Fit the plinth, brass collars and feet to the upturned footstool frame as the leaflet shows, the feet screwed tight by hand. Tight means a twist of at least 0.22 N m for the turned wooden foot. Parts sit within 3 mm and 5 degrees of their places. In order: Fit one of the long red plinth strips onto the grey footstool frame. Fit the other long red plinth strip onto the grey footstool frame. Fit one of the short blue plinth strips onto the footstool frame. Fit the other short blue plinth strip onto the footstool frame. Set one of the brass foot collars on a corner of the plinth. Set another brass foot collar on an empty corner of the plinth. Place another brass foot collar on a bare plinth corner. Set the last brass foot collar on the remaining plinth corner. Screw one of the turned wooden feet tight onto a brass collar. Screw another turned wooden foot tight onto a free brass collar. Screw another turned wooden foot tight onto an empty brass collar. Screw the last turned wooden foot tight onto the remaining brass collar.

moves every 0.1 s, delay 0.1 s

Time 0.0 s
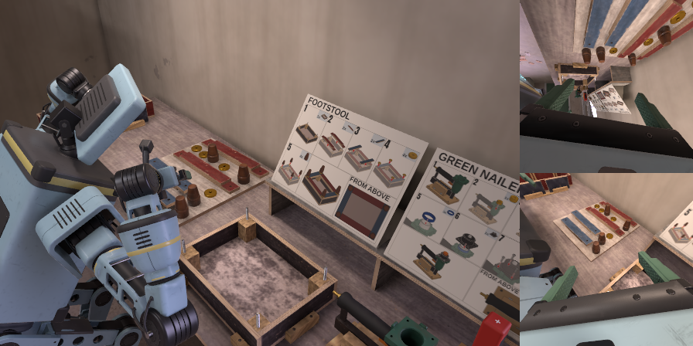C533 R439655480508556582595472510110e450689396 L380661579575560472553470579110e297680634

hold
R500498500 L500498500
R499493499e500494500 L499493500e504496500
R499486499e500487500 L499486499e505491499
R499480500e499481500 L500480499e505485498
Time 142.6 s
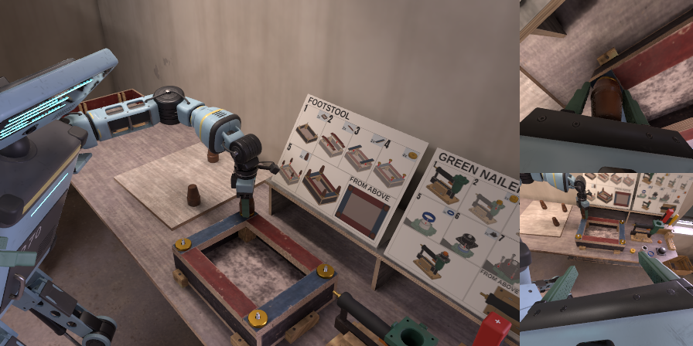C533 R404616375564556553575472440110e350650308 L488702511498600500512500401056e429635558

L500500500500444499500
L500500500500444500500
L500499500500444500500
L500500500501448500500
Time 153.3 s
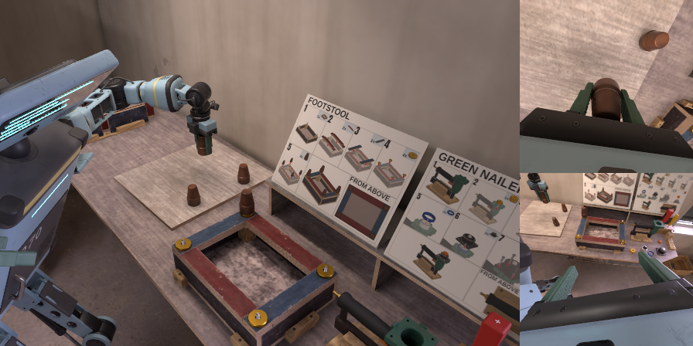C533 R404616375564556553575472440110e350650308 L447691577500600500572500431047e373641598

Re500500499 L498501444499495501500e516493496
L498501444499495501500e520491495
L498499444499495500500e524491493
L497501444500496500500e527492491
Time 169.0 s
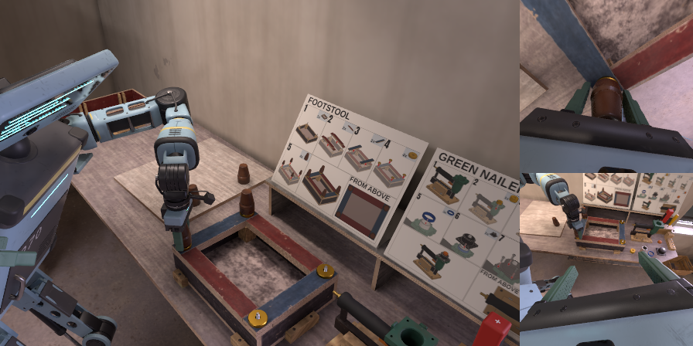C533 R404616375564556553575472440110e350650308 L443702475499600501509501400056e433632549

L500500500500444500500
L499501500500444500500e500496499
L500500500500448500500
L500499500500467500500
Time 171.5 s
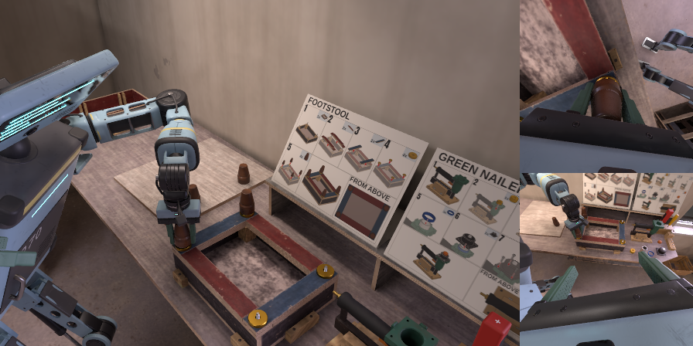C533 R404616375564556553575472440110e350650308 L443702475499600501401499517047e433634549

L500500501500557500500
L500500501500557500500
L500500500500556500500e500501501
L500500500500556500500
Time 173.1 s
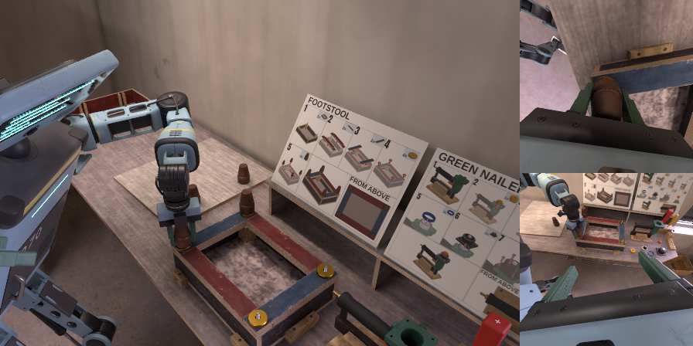C533 R404616375564556553575472440110e350650308 L444702475499600501596500527047e433636549

L500500500500499500510
L500500500500494500500
L500500500500475500500
L500500500500455500500
L500500500500445500500e500497499
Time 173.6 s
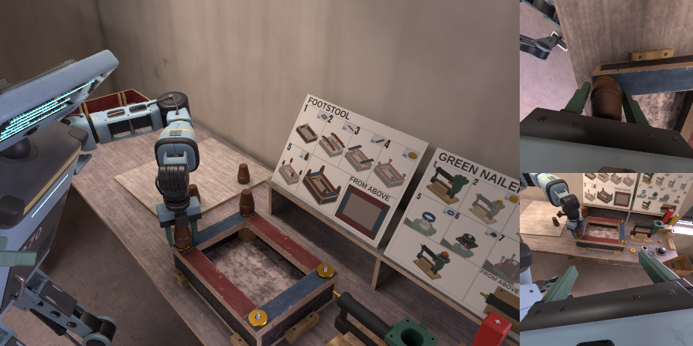C533 R404616375564556553575472440110e350650308 L443702475499600501586500551057e433636549

L500500500500444500500
L500500500500444500500
L499501501500444500500e500499499
L500500500500444500500
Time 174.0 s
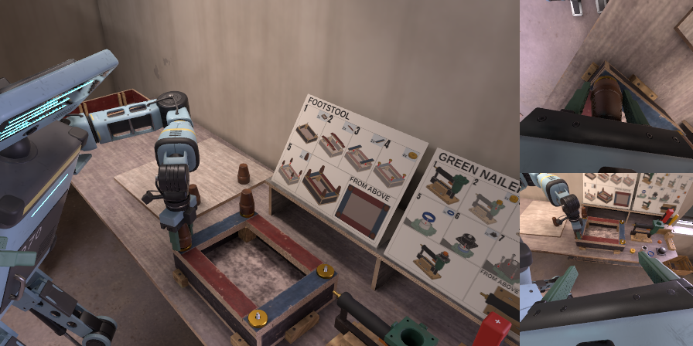C533 R404616375564556553575472440110e350650308 L443702475499600501521499598057e433635549

L500500500500444500500
L500500500500444500500e500497499
L500500500500444500500
L500499500500444500500
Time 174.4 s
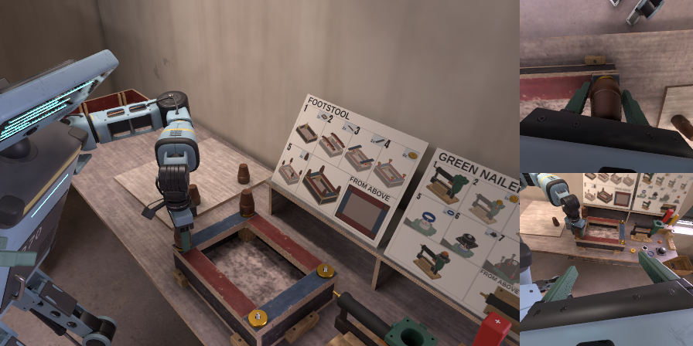C533 R404616375564556553575472440110e350650308 L443702475499600501441498581057e433634549

L500500500500444500500e500498499
L500500500500444499500
L500500500500444499500
L500500500500444500500e500498499
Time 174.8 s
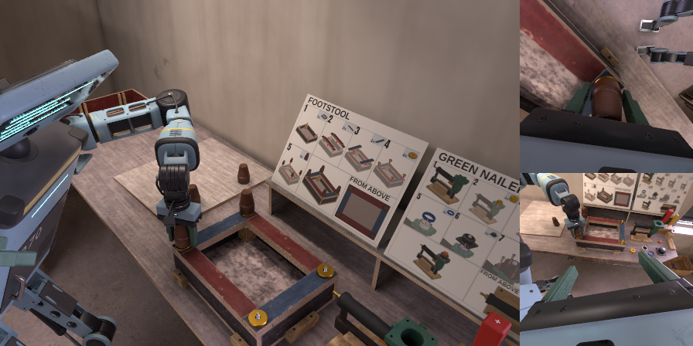C533 R404616375564556553575472440110e350650308 L443702475499600501401499511057e433634549

L500500500500444500500
L500500500500444500500
L500500500500444500500e500498499
L500500500500444500500
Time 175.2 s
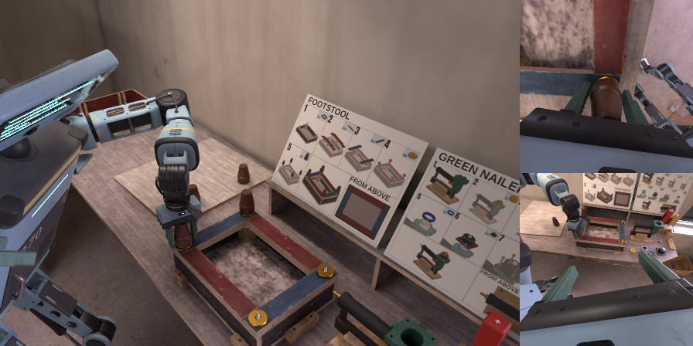C533 R404616375564556553575472440110e350650308 L443702475499600501419500442057e433634549

L500500500500444500500e500496498
L500500500500444500500
L500499500500444499500
L500500500500444500500e500497499
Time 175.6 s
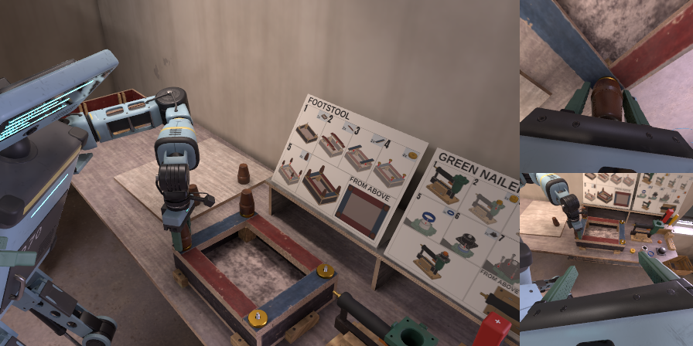C533 R404616375564556553575472440110e350650308 L443702475499600501499501400057e433632549

L500500500500448500500
L500500500500467500500
L500500500500488500500
hold
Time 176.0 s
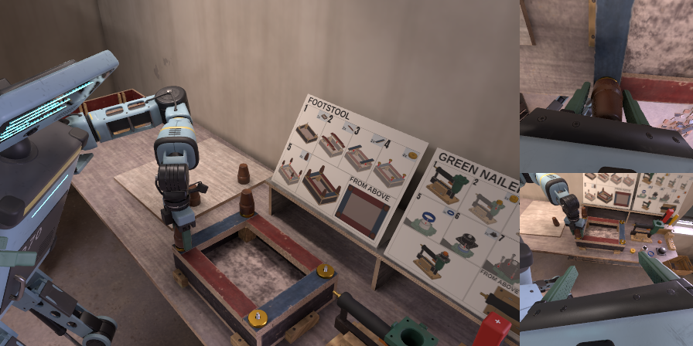C533 R404616375564556553575472440110e350650308 L443702475499600501556501417057e433631549

hold
L500500500500502500481
L500500500500507500500
L500500500500525500500
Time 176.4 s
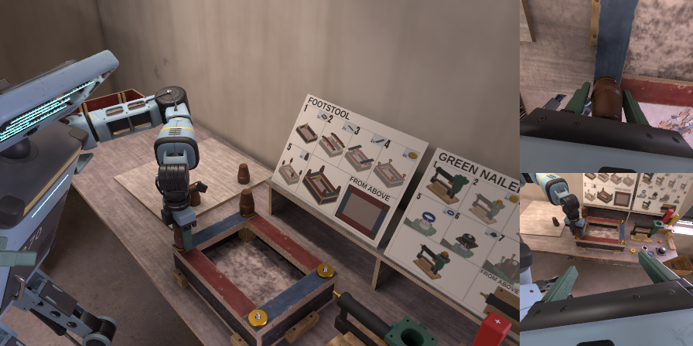C533 R404616375564556553575472440110e350650308 L443702475499600501554501416057e433632549

L500500500500544500500
L500500500500554500500e500501500
L500500500500556500500
L500500500500556500500
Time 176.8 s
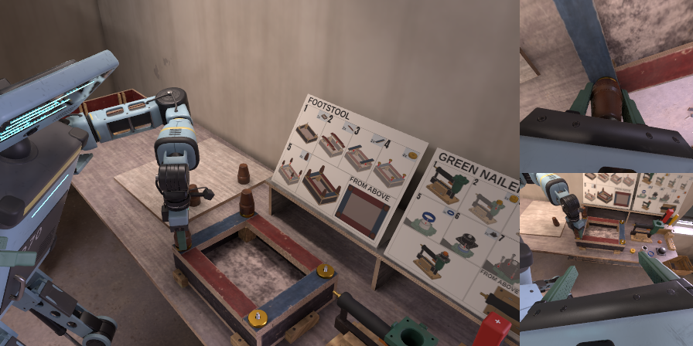C533 R404616375564556553575472440110e350650308 L444702475499600500492500400047e433633549

L500500500500556500500e500501501
L500500500500556500500
L500500501500556500500
L500500501500556500500e500501500
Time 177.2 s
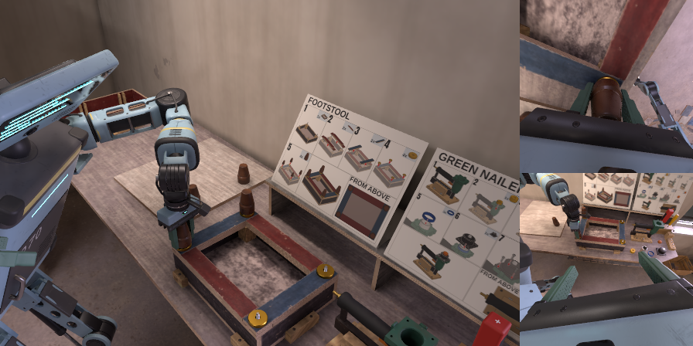C533 R404616375564556553575472440110e350650308 L443702475499600501421499438047e433634549

L500500501500556500500
L500500500500556500500
L500500500500556500500e500502501
L500500500500556500500
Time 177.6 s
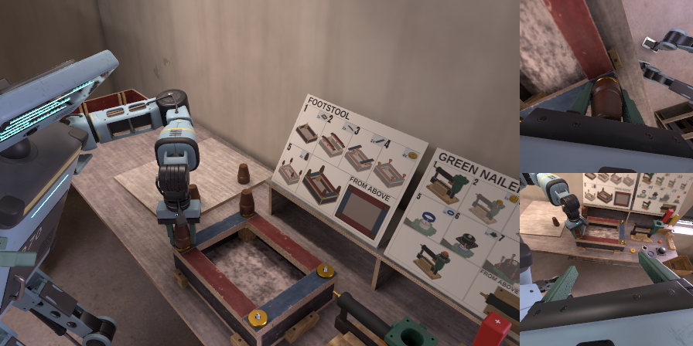C533 R404616375564556553575472440110e350650308 L443702475499600501401499517047e433634549

L500500500500557500500e500500500
L500500501500557500500
L500500501500556500500
L500500500500556500500e500501501
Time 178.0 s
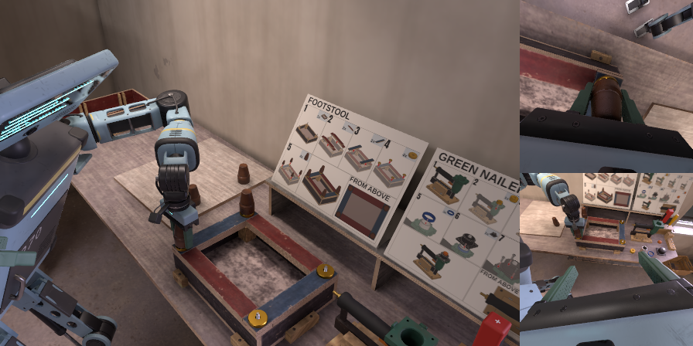C533 R404616375564556553575472440110e350650308 L443702475499600501447499585047e433635549

L500500500500556500500
L500500500500556500500
L500500500500556500500e500500500
L500500500500556500500
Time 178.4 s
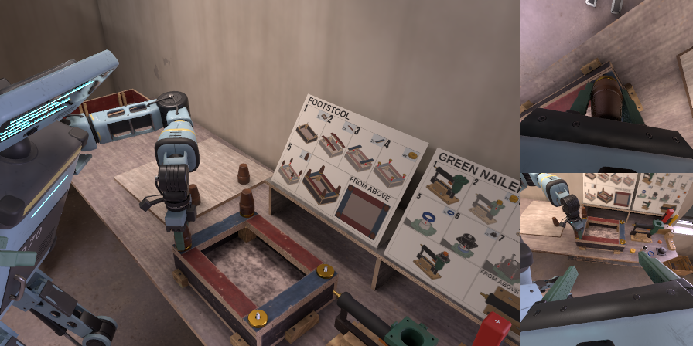C533 R404616375564556553575472440110e350650308 L443702475499600501527499596047e433636549

L500500500500556501500
L500500500500556501500e500501500
L500500500500552501500
L500500500500533500500
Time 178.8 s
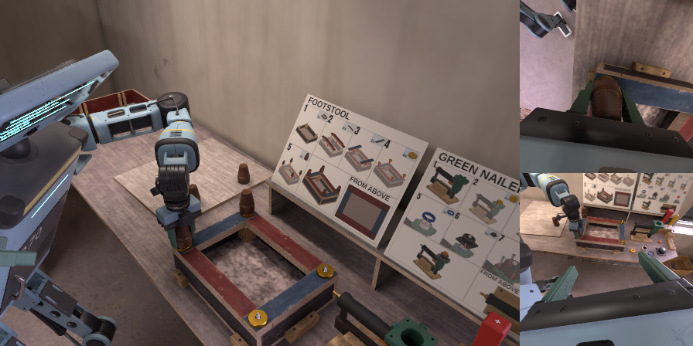C533 R404616375564556553575472440110e350650308 L443702475499600501589500546047e433636549

L500500500500513500500
hold
hold
L500500500500498500510
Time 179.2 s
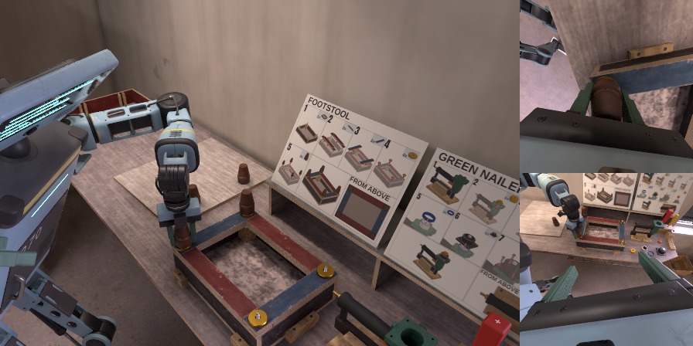C533 R404616375564556553575472440110e350650308 L444702475499600501596500527047e433636549

L500500500500493500500
L500500500500475500500
L500500500500455500500e500497500
L500500500500446500500
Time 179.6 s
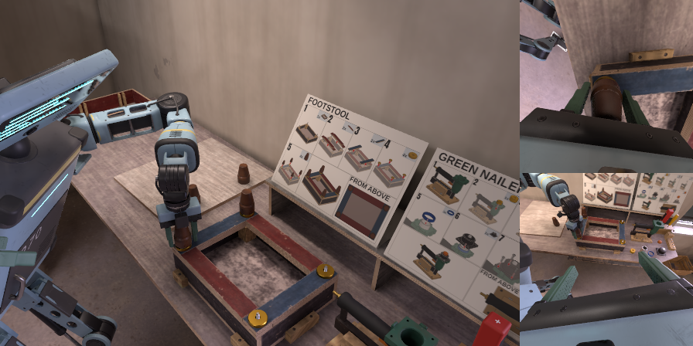C533 R404616375564556553575472440110e350650308 L443702475499600501586500551057e433636549

L500500500500444500500
L500500500500444500500e500498499
L500500500500444500500
L499500500500444500500
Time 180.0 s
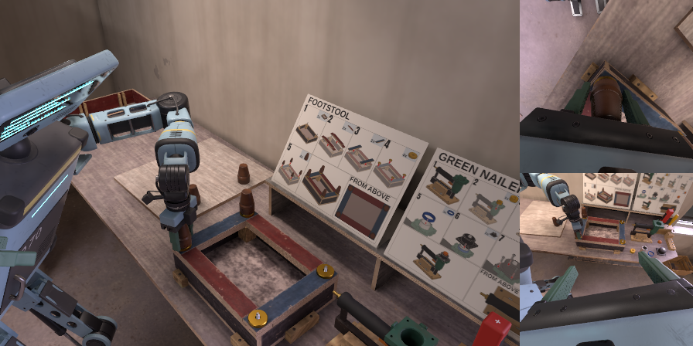C533 R404616375564556553575472440110e350650308 L444702475499600501521499598057e433635549

L499501500500444500500e500498500
L500500500500444500500
L500499500500444500500
L500500500500444500500e499497502
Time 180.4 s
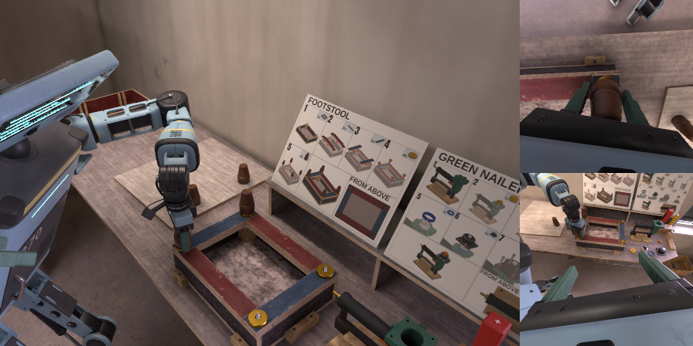C533 R404616375564556553575472440110e350650308 L443702475499600501442498581057e433635549

L500500500500444499500
L501500500500444499500
L500501500500444500500e500500501
L500500500500444500500
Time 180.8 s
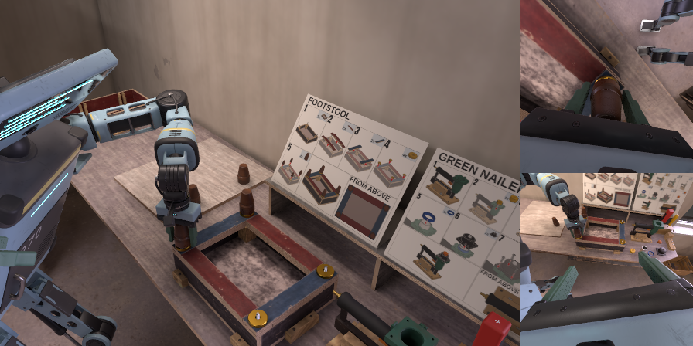C533 R404616375564556553575472440110e350650308 L443702475499600501401499511057e433634549

L500499500500444500500e500496499
L500500500500444500500
L500500500500444500500
L500500500500444500500e500498499
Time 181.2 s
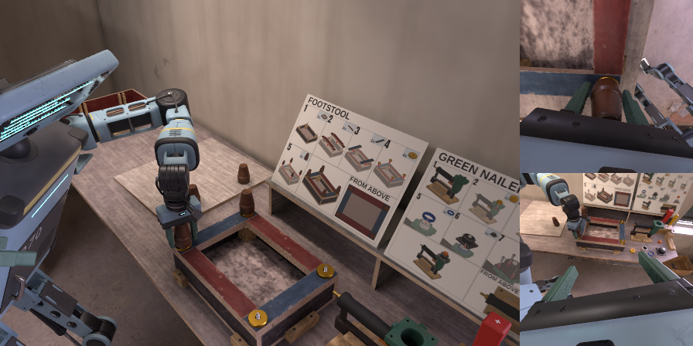C533 R404616375564556553575472440110e350650308 L443702475499600501425500434057e433634549

L500500500500444500500
L500500500500444500500
L500500500500444500500e500495498
L500500500501444500500
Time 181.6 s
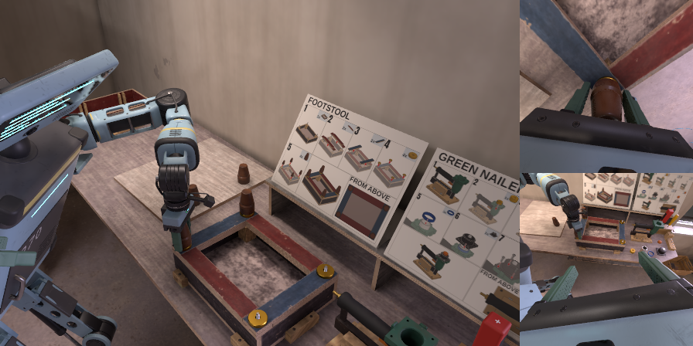C533 R404616375564556553575472440110e350650308 L443702475499600500499500400057e433632549

L500500500500444500500
L500500500500444500500
L500500500500448500500e500497499
L500500500500467500500
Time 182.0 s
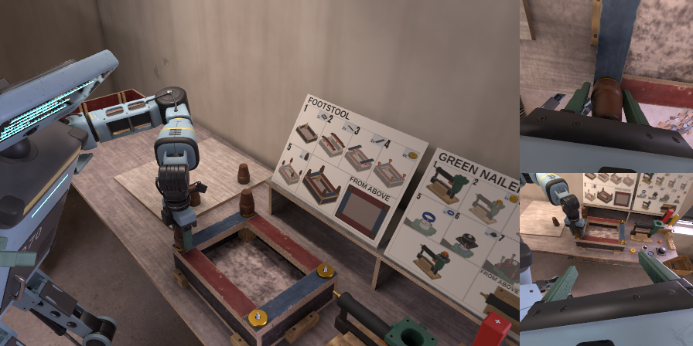C533 R404616375564556553575472440110e350650308 L443702475499600501573501431057e433631549

L500500500500488500500
hold
hold
L500500500500502500481
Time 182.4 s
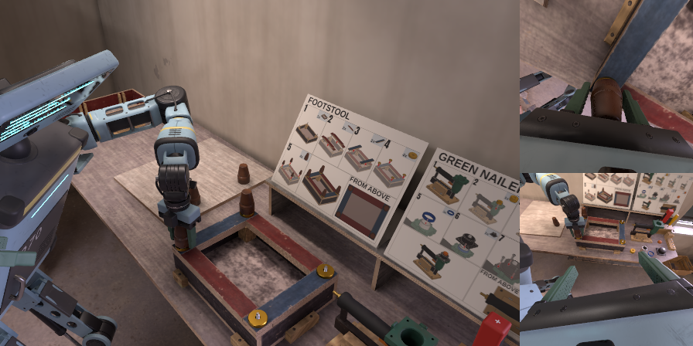C533 R404616375564556553575472440110e350650308 L443702475499600501585501447057e433631549

L500500500500506500500
L500500500500523500500
L500500500500542500500
L499500500500551500500
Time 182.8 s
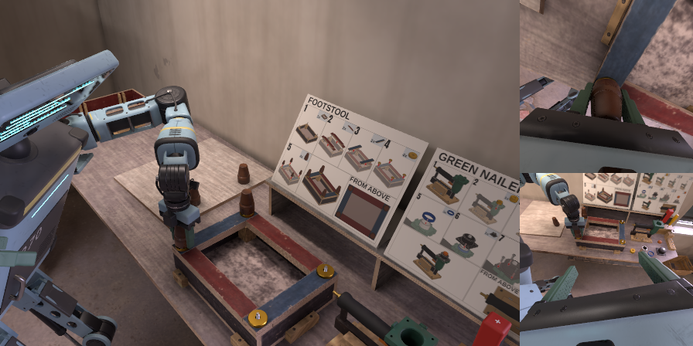C533 R404616375564556553575472440110e350650308 L444702475499600501570501428047e433632549

L499500500500552500500e500500500
L499500500500552500500
L499500500500553500500
L499500500500553500500
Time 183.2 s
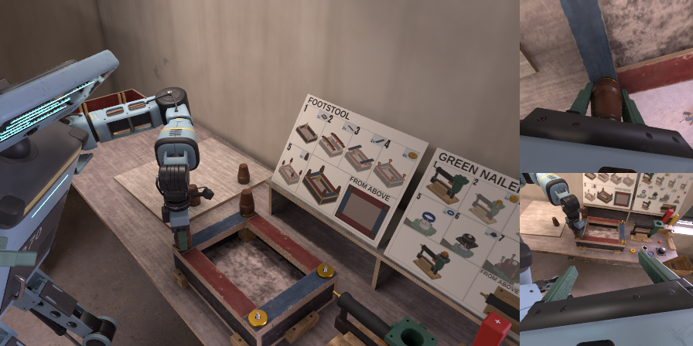C533 R404616375564556553575472440110e350650308 L444702475499600501500501400047e433633549

L499500500500552500500e500500500
L499500501500552500500
L499500501500553500500
L499500501500553500500
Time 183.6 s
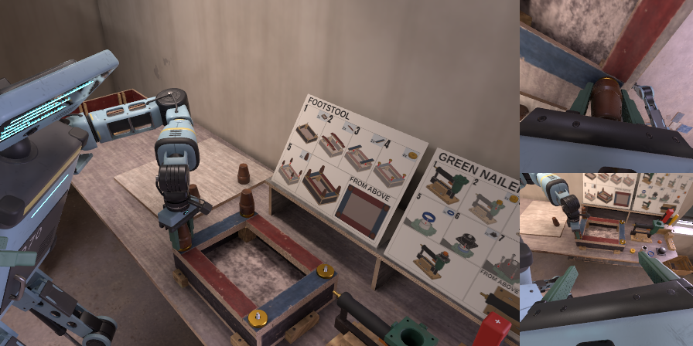C533 R404616375564556553575472440110e350650308 L444702475499600501429500429047e433634549

L499500501500552500500e500499499
L499500501500552500500
L499500501500553500500
L500500501500553500500
